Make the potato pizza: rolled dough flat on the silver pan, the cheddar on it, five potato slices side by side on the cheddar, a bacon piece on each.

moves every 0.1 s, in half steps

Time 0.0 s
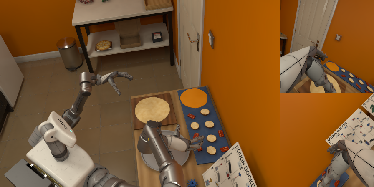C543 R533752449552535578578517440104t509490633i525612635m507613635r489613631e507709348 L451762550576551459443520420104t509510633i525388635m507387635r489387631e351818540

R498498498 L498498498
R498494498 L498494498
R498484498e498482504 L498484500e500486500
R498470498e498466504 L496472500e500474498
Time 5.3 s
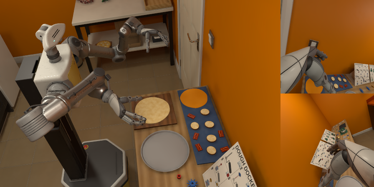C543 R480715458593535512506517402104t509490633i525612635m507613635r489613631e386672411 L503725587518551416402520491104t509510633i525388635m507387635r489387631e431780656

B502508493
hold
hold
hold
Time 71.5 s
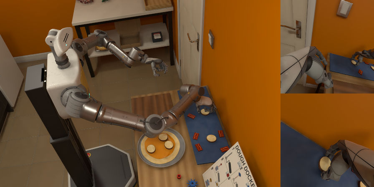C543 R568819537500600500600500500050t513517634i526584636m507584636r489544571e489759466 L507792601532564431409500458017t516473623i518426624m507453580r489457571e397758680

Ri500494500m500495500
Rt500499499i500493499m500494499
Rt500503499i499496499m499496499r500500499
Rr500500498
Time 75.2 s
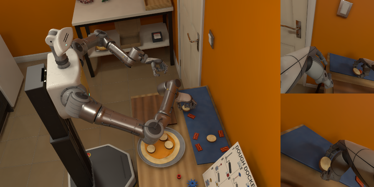C543 R540815544508600501600492498050t513516634i526582635m507583635r489543568e486761460 L507792601532564431409500458017t516473623i518426624m507453580r489457571e398758680

R446474450500520502500e499484464
R431488433500526504500e499476454
R425492425500530504500e503460454
R422496423500532504500e507446457
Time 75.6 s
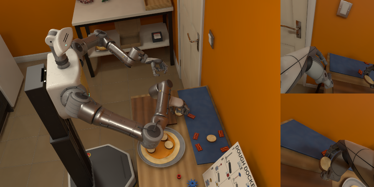C543 R526812531507600500598493479050t513516634i526582635m507583635r489543568e486756450 L507792601532564431409500458017t516473623i518426624m507453580r489457571e397758680

R422498423500532506500e509438463
R422498423500532506500e510432467
R422496421500532506500e506436472
R420496421498530506500e506434475
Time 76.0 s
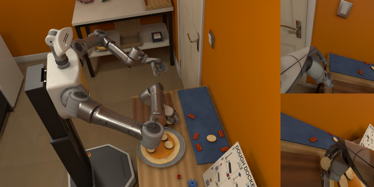C543 R510812516505600501591496458050t513516634i526582635m507583635r489543568e487743442 L507792601532564431409500458017t516473623i518426624m507453580r489457571e398758680

R420498421498530506500e503444480
R422496421498532506500e499452480
R422498423500532506500e499450480
R425498425500530506500e497454480
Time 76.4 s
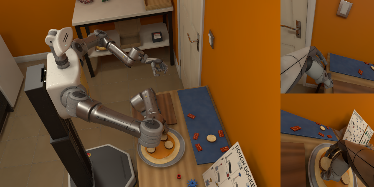C543 R494812500502600501580499440050t513516634i526582635m507583635r489543568e487733437 L507792601532564431409500458017t516473623i518426624m507453580r489457571e398758680

R429500431498528504500e497466484
R448510448498522504500e495486492
R466524468498514504500
R483534483
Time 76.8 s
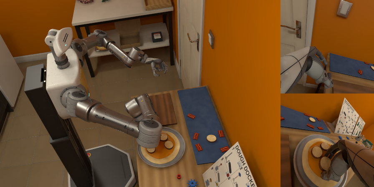C543 R485815491501600501571500430050t513516634i526582635m507583635r489543568e486729434 L507792601532564431409500458017t516473623i518426624m507453580r489457571e398758680

R491536493
R498522498500502500500
hold
R498498500500500500500
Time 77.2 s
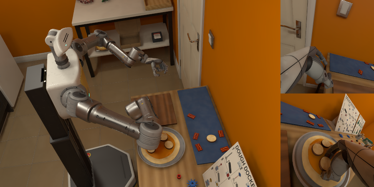C543 R485819491500600500571500429050t513516634i526582635m507583635r489543568e485733434 L507792601532565431409500458017t516473623i518426624m507453580r489457571e398758680

hold
Rm500499500
Rt500502500i499501500m500501500
Rt500499500i500504500m500503500r500500502
Rt499497500i500506500m500505500r500500503
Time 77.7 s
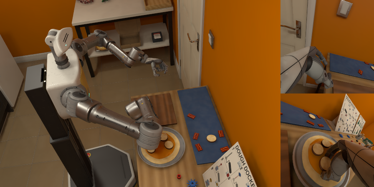C543 R485819491500600500571500429052t513516634i526583635m507585635r489543568e486733434 L507792601532564431409500458017t516473623i518426624m507453580r489457571e398758680

hold
hold
R498496498
R500474498
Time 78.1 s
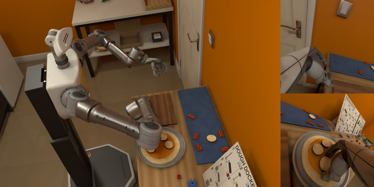C543 R484818491500600500571500429059t513513634i526589635m507589635r489543571e486733434 L507792601532564431409500458017t516473623i518426624m507453580r489457571e398758680

R510452497500498500500t500499500i500501500m500501500
R550454496500492500500t500498500i500502500m500502500
R594472495500488500500
R624486491500484500500
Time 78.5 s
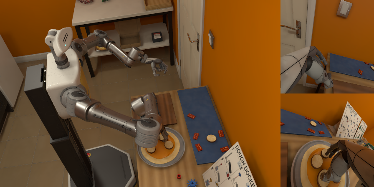C543 R497811490500600500575500434062t512512634i526590635m507590635r489543571e484724431 L507792601532564431409500458017t516473623i518426624m507453580r489457571e398758680

R636492490500480500500t500499500
R640494490500480498500
R640494490502480498500
R640494490502480498500
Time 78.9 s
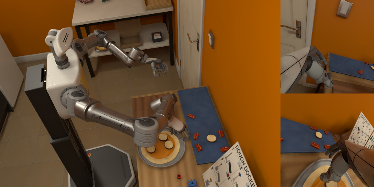C543 R526810488499600500583501445063t512511634i526590635m507591635r489543571e483719428 L507792601532565431409500458017t516473623i518426624m507453580r489457571e398758680

R640494490502480498500
R640496492502480496500
R636498492502480496500
R616506492500482496500
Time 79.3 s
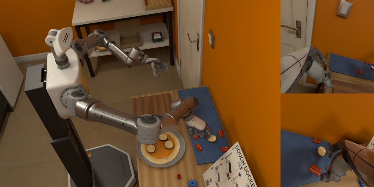C543 R554810487499600500590501457063t512511634i526590635m507591635r489543571e485720432 L507792601532565431409500458017t516473623i518426624m507453580r489457571e398758680

R594516491500486496500
R572524495502488496500
R552524496502490496500
R528516498
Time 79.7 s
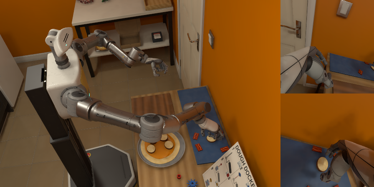C543 R568814486499600500593501464063t512511634i526590635m507591635r489543571e488725438 L507792601532565431409500458017t516473623i518426624m507453580r489457571e397758680

R508508499
hold
hold
R498514500
